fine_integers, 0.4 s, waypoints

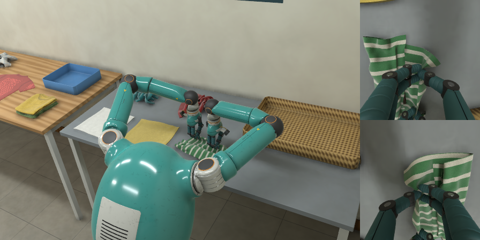R 464 -80 37, 8 -1 -100, -98 19 -8, 0, tips 0 -6 142, 12 5 144, -12 6 144. L 494 44 41, 8 -2 -100, 98 -18 9, 0, tips 0 4 143, 12 -5 144, -12 -6 145. Base. Camera -777 -715 1153, 69 46 -56, 50 -86 -10
46408,-8001,3725,-19646,23810,-839,0,0,-593,14244,1151,491,14351,-1151,611,14437,49382,4417,4056,23620,19649,795,0,0,422,14280,1152,-478,14445,-1152,-571,14475,0,0,0

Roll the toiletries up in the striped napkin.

45115,-7739,4902,-19384,23506,-1589,0,0,1124,13235,1151,-759,13753,-1151,-767,13791,48056,4739,5344,23289,19345,1376,0,0,-1323,13226,1151,924,13692,-1151,943,13710,44,-1,0
